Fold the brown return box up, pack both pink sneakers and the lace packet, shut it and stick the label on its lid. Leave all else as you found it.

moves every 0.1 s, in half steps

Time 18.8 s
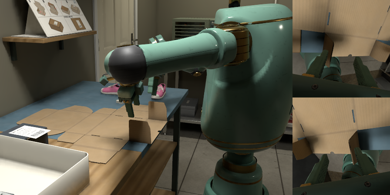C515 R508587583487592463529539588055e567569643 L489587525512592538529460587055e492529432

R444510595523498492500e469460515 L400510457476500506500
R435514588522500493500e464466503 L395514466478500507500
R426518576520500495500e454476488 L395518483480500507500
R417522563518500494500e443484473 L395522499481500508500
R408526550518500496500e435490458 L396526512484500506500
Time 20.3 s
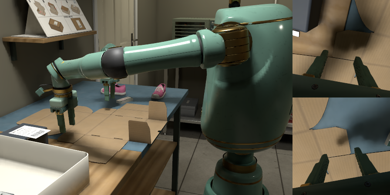C515 R460604617497600491531509595055e533556621 L430605526503600508531491595055e482536475

R493574504 L493572504
R495574503 L495576505
R498552501 L497552503
R500528500 L500528500
L500520500
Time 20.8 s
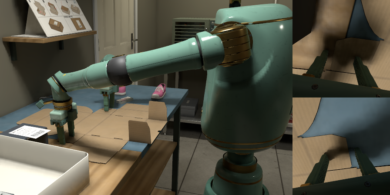C515 R459616618497600492530508595055e532557616 L429616527502600508531492595054e484543483

hold
hold
R498508493 L502512507
R495502486 L505506514
R493502480 L507504520
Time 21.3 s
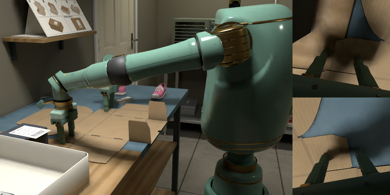C515 R458616617498600493531507595056e532558616 L429617527502600506531494595057e484543483

R493502480 L508504525
R495500486 L506502518
R498494493 L504496509
R498480493 L506482510
R497464489 L505464512
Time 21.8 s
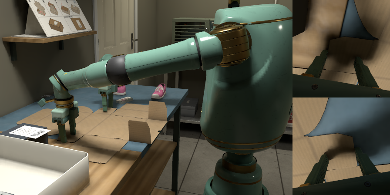C515 R458615615498600493531507595057e531557615 L430615530502600507531493595057e484542483

R494454482 L508454519
R492452475 L509452527
R488454466 L512454534
R490460466 L512460534
R501476498 L501474502e495476488
